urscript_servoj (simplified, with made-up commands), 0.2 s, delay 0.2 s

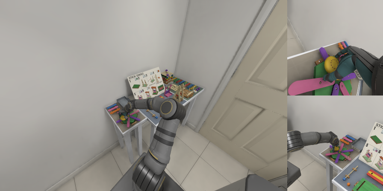R joints 86 46 65 110 -35 22 -22, 482 -176 812, 0 0 -100, 98 21 0, 45, tips 13 0 104, 13 78 105, 5 37 59. Torso joints 454. Base. Camera -1 94 1441, 54 -58 -60, -73 -68 0
servoj([1.4998, 0.8098, 1.1314, 1.9256, -0.6135, 0.3876, -0.3809])
rq_move(113)
set_thumb([0.013, 0.000, 0.104])
set_index([0.013, 0.078, 0.105])
set_middle([0.005, 0.037, 0.059])
set_torso([0.454])
set_base([0.000, 0.000, 0.0000])

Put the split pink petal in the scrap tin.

servoj([1.5117, 0.8018, 1.1489, 1.9246, -0.6052, 0.4017, -0.3830])
rq_move(112)
set_middle([0.005, 0.037, 0.063])
